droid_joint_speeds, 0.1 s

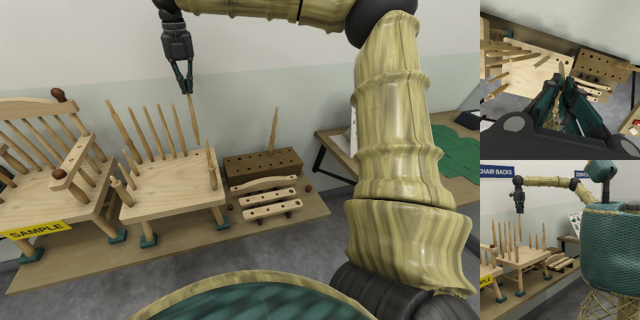R joints 128 33 70 90 121 92 -118, 759 -117 544, 0 -1 -100, -18 -98 1, 9. Torso joints 545. Base. Head -24 43. Camera 126 -33 779, 67 -30 -68, -40 -92 0

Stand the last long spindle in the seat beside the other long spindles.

[-0.07, 0.00, -0.03, 0.09, -0.06, -0.13, 0.07, 1.00, 0.000, 0.000, 0.000, 0.00, 0.00, 0.00]
